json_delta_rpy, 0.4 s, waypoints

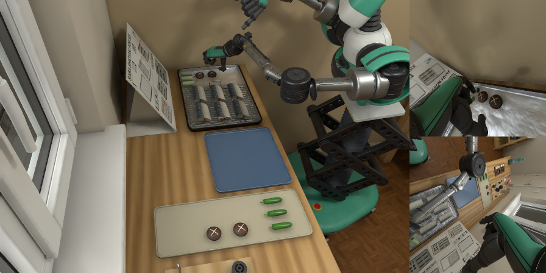R 535 32 419, 70 -21 -69, -16 88 -44, 72, tips 15 -12 123, 15 105 124, 6 43 74, -10 40 66, -21 40 59. L 614 -186 73, 17 -13 -98, -82 54 -21, 34, tips 15 -13 110, 15 -80 110, 6 -43 74, -10 -40 65, -22 -40 58. Base. Camera 669 1104 890, -1 -72 -70, -100 1 0

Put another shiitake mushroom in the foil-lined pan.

{"right": {"position": {"x": 0.4, "y": 0.4, "z": 0.0}, "rotation": {"roll": -0.1, "pitch": 0.0, "yaw": -0.1}}, "left": {"position": {"x": -10.8, "y": 149.6, "z": 2.0}, "rotation": {"roll": -0.2, "pitch": 2.8, "yaw": 16.8}, "thumb": {"thumb_x": -0.1, "thumb_y": 0.7, "thumb_z": -0.2}, "index": {"index_x": -0.5, "index_y": 0.2, "index_z": -0.2}, "middle": {"middle_x": 0.0, "middle_y": 0.0, "middle_z": 0.2}, "ring": {"ring_x": 0.0, "ring_y": -0.1, "ring_z": 1.0}, "little": {"little_x": 0.6, "little_y": 1.0, "little_z": 2.2}}}
